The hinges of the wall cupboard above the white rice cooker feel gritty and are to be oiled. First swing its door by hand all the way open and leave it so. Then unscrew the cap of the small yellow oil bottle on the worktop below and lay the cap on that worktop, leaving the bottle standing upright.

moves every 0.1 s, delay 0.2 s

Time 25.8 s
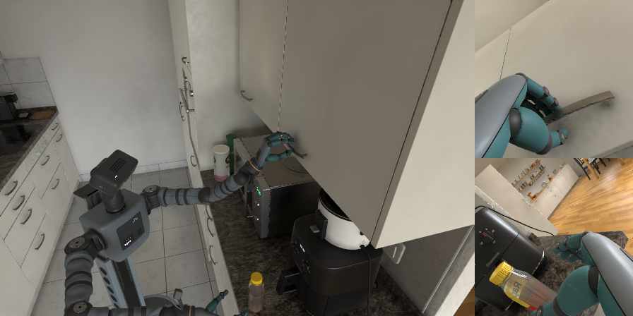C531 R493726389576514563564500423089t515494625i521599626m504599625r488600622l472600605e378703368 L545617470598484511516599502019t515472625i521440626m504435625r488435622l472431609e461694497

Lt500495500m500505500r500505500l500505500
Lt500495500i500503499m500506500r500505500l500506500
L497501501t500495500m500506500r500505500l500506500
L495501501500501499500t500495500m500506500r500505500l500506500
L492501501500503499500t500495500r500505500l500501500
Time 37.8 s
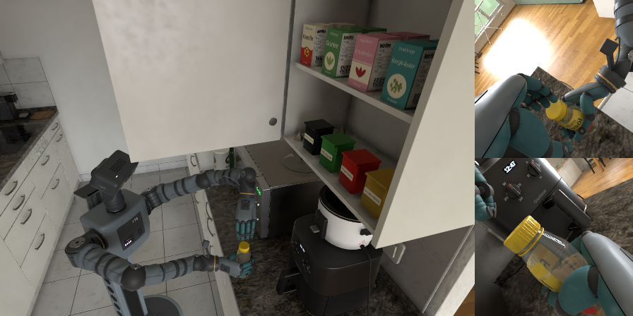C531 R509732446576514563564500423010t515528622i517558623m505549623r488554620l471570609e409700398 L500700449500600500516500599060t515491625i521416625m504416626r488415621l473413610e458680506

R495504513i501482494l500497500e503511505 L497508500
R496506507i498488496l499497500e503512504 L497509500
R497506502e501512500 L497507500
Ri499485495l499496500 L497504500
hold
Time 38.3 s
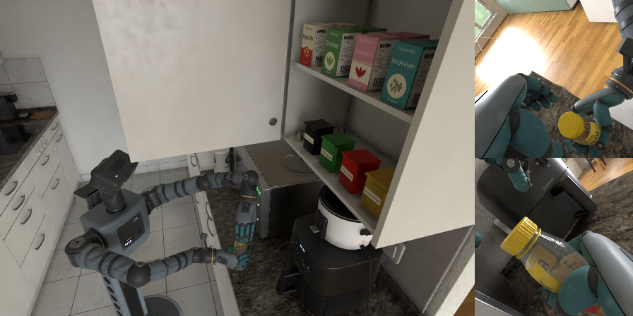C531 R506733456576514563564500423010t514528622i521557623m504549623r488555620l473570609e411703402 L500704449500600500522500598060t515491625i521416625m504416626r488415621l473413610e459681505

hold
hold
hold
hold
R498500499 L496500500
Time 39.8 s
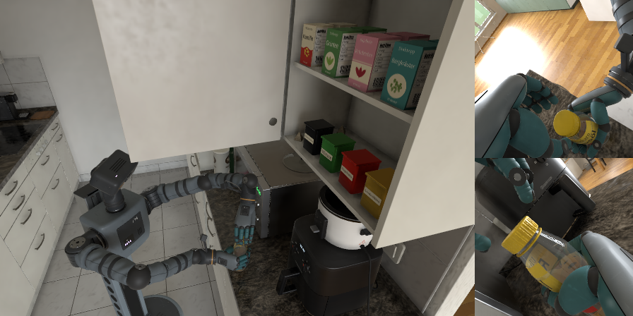C531 R506734455576514563564500423010t515528622i521558623m504549623r488555620l472570609e411705401 L499708449500600500522500598051t515486625i521420625m504420626r488419622l473417610e460683509

L498508501t500496500i500505500m500506500r500505500l500503500
Lt500496500i500505500m500506500r500505500l500503500
Lt500496500i500505500m500506500r500505500l500503500
Lt500495500i500501500m500506500r500505500l500503500
Lt500495500i500499500m500501500r500505500l500503500
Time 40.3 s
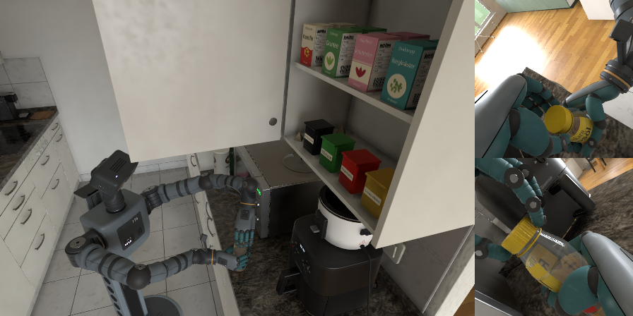C531 R506734455576514563564500423010t515528622i521558623m504549623r488555620l472570609e411705401 L499713450500600500522500598038t515481625i521427626m504429626r488427622l473421610e460686512

L498500500t501491498i500506499m500503499r500506500l500507500
Lt502474492i500517496m500508497l500510500
Lt504460483i499525492m500514494
Lt505457480i499527491m500515494
Lt505457480i499529490m501517494r500501500l500502500
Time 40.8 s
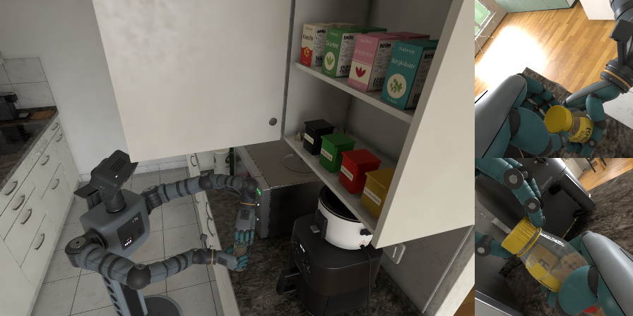C531 R506734455576514563564500423010t515528622i521558623m504549623r488555620l472570609e411705401 L499713450500600500522500598032t515477624i521428626m504431626r488435622l473430610e460686512

Lr500502500l500502500
L498499500501497499500
L497499500501492499500
L497499500500489500500
L498500500500487500500
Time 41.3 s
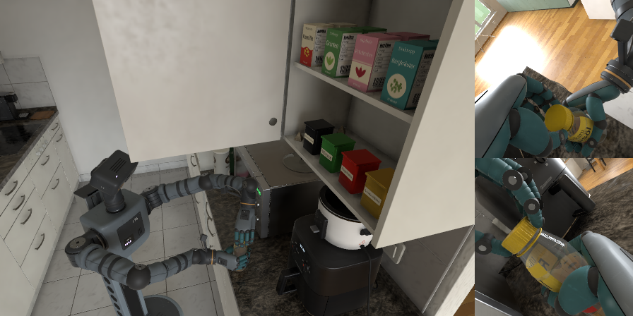C531 R506734455576514563564500423010t515528622i521558623m504549623r488555620l472570609e411705401 L500713450500600500520500598030t515475624i522428626m504431626r488437622l473435610e460686513

L498500500500486500500
L498499500500486500500t510458480m500518493
L498499500500487500500
L498499500500486500500t514457480
L499499500500485499500
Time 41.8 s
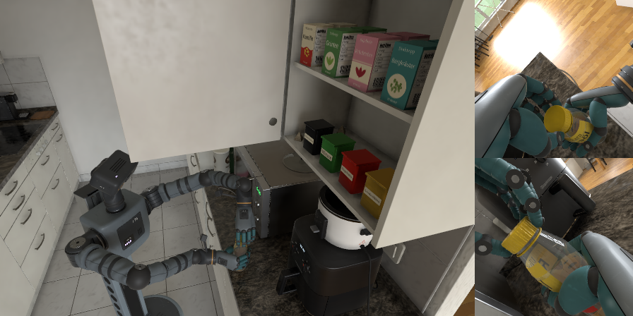C531 R506734455576514564564500423010t515528621i521558623m504550623r488555620l472570609e411705401 L499713450500600500496500600029t509475624i524430626m504430626r488438622l473436610e459686520

L499499501500484499500t517458480e497494508
L498499501500482500500t519457479
L498499500500481500500
L498499500501480500500t522457479m501518492
L498499499501479500500
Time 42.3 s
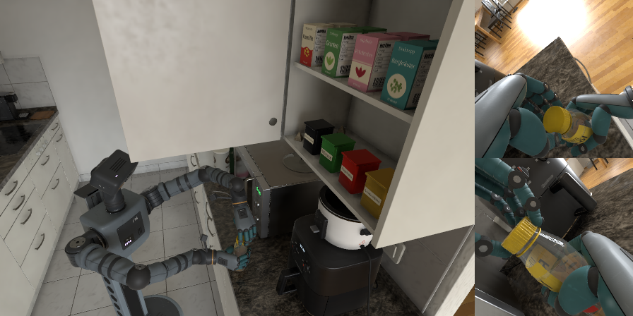C531 R506734455575514565565501424010t515528621i521558623m504550623r488554620l472570609e411704401 L499713450500600499469501595028t505474623i525431625m504431626r488438622l473436610e458684526

L498499499501472500500t523457478i495527489
L497499499500466500500e494484496
L496499498500463500500t508458479i497531488m501514494
L496499497500463500500t497460482i501532489m501511496
L497499497500463500500t491462482m501509496
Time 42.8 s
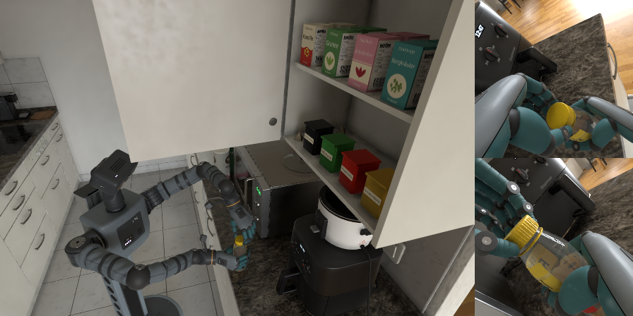C531 R506734455576513564564500423010t515528622i521558623m504550623r488555620l472570609e411705401 L499713450500600500429500570027t527473623i519427626m503436624r488438622l473436610e455679528

L497499497500463500500t489462483
L497499498500463500500e497485469
L498499498500463500500t492461482
L498499499501463500500
L499499499501462500500
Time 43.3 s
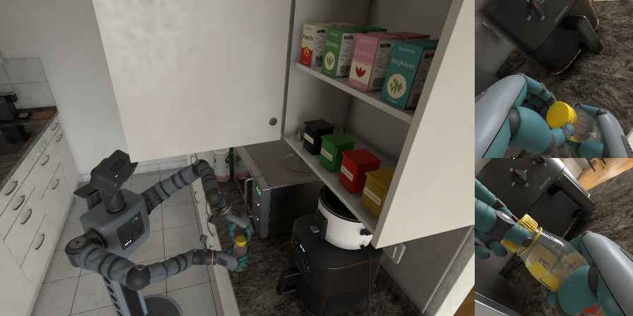C531 R506734454576513564564501423010t516528622i521558623m504550623r488554620l472570609e411705401 L499713450500600499400500507027t524473624i519427626m503435625r488438622l473436610e453670517

L499500499501462499500t500460481m502514494
L498500500501464499500e495502460
L498499500500471500500
L498499500500479500500
R498499500t501535487m500497499r501494497l501497500 L498500501501488500500
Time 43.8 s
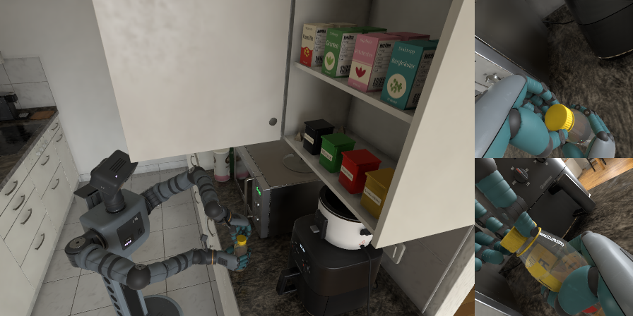C531 R506734455576514564564501423010t516528622i521558623m504550623r488554620l472570609e411705401 L499713450500600500419500442029t515474624i521428626m503433625r488438622l473436610e451668498

L497500501
hold
hold
Rt502536486i499485495r500496498l500497500 L498499500t504468489i499523493m502512496
L499498500t501488498i500508499m501504499
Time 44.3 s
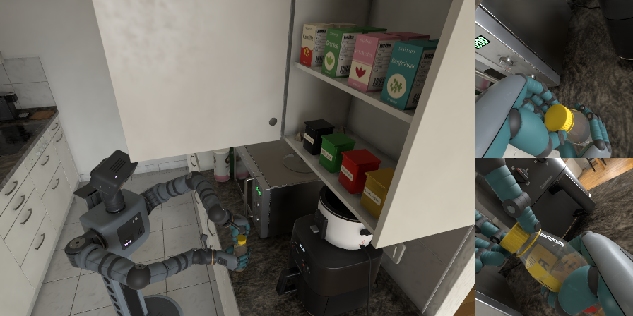C531 R506734455576514563564500423011t515528622i521558623m504549623r488554619l473570609e411704401 L499713450500600500432500427029t514474624i521428626m503432625r488438622l473436610e450669491

Lt500501500i500499500m500499500r500499500l500499500
Li500498500r500498500l500498500
L498498500t500501499i499498499m500498499r500497500l500497500
L498498500500501500500i499498500m500498500r500497500l500497500
L497498500500508500500t500505500i500495500m500494500r500493500l500493500
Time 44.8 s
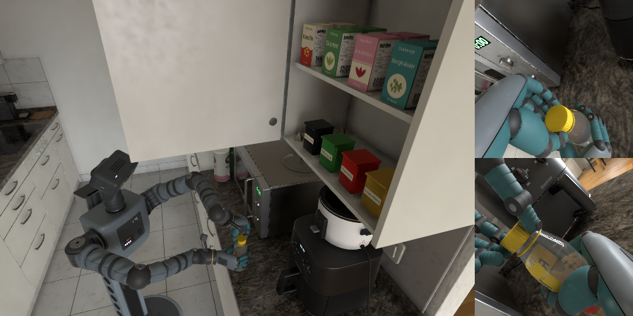C531 R506734455576514563564500423010t515528622i520558623m504549623r488554619l472570609e411704401 L499712450500600500432500427034t514478624i521427626m503431626r488437622l473435610e450669491

L498499500500517500500t501510500i500491500m500490500r500485500l500486500
L498500500500532500500t501511501m501490500r500485500l500485500
L498500500500545500500t501506501i500497500e505497543
L498499501500550500500
L498499500500551500500t500499500i500501500
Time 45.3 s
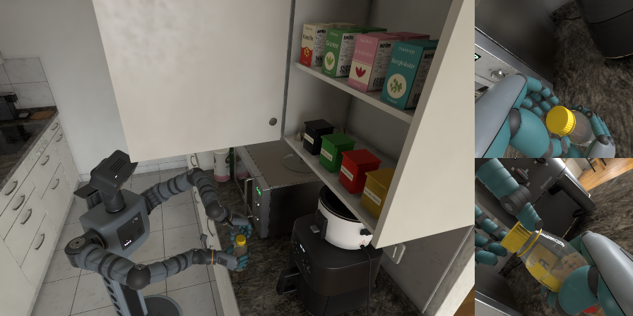C531 R506734455576514563564500423010t515528622i520558623m504549623r488554619l472570609e411705401 L499712450500600500415500448052t514487624i521418626m503421625r488422622l473420610e451668500

L498499499500551500500e505516540
Rt502535487i500484495r500497499 L498500499500550500500
L498500500500549500500
L499500500500547500500
L499499500500546500500
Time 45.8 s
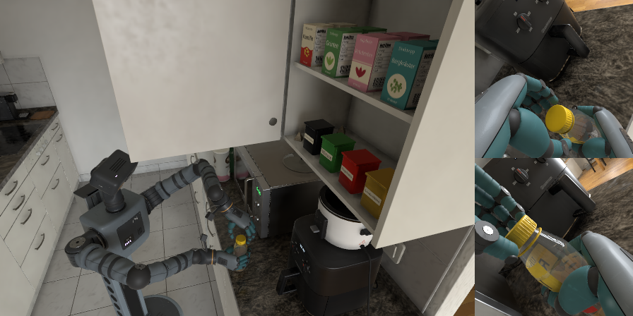C531 R506734455576514563564500423010t515528622i520558623m504549623r488554619l472570609e411705401 L499712450500600500409500540054t515488624i521419626m504419625r488418622l473416610e454674523

L498499500500547500500e511524493
L498500500500547500500
L499501500500548500500
L498500499500542499500
L497500499500530499500
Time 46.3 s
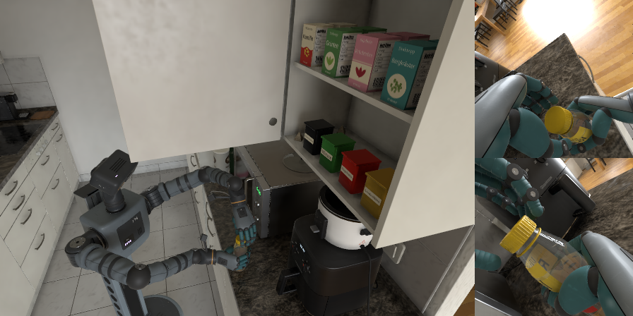C531 R506734455576514563564501423011t515528622i521559623m504549623r488554619l473570609e411705401 L499712450500600500474500597054t515488624i521419626m504419625r488418622l473416610e459685524

L498500500500517499500
L498500501500507500500
hold
hold
hold
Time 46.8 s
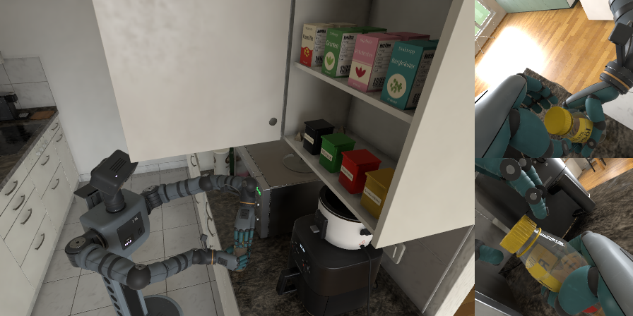C531 R506734455576514563564501423011t515528622i521559623m504549623r488554619l473570609e411704401 L499712450500600499522501597054t515488624i521419626m504418625r488418622l473416610e461687512

L498500499t500495500i500505500m500505500r500505500l500503500
L498501499
Lt500495500i500505500m500505500r500505500
Lt500496500i500506500m500505500r500505500l500503499
Lt500496500i500506500m500505500r500505500
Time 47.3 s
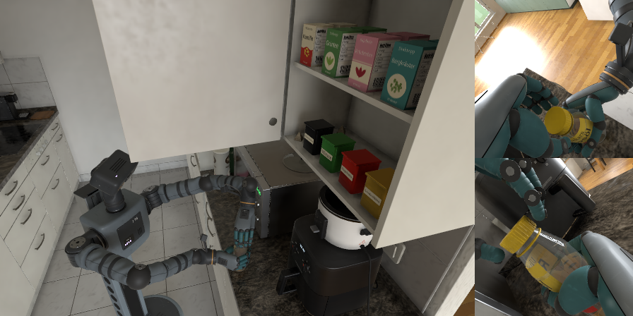C531 R506734455576514563564500423011t515528622i521559623m504549623r488554619l473570609e411705401 L499712450500600500522500598047t515485624i521422626m504422625r488422622l473419610e461687512

Lt500496500i500507500m500505500r500505500l500503500
Lt500496500i500507500m500505500r500505500l500506500
Lt500495500i500501500m500505500r500505500
Lt500501500i500500499m500503500r500505500l500505500
L497500501500499499500t501482496i500512497m500504498r500506500l500507500
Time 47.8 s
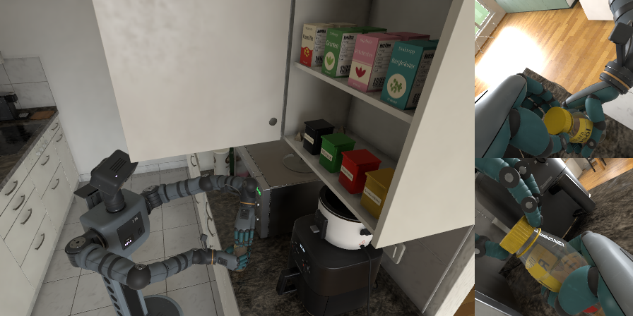C531 R506734455576514563564500423011t515528622i521558623m504549623r488554619l473570609e411705401 L499712450500600500522500598036t515480625i521429626m504429626r488429622l473424609e461687512

L497500500500492499500t503465488i500522493m500509496l500507500
L498499500500484500500t505459484i499525492m500511496
L498499500500474500500t505461484m501512496
Rt503536486m500496498r500498500l499497500 L498499500500466500500t506460483i498526491m501514495r500501500l500502500
L498499500500462500500i499527491m501515495
